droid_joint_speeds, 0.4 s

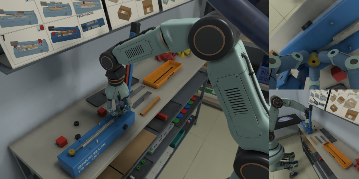R joints -2 16 95 -5 59 -15, 475 -1 930, -1 -7 -100, 94 33 -3, 17, tips 0 -17 145, 14 8 145, -14 9 145. Torso joints 165. Base. Camera 51 498 1489, 47 -68 -57, -82 -58 1

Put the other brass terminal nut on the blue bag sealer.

[0.00, 0.00, 0.00, 0.00, 0.00, 0.00, 0.83, 0.000, -0.010, 0.001, 0.009, 0.005, 0.002, -0.013, 0.007, 0.001, 0.000, 0.000, 0.000, 0.000]
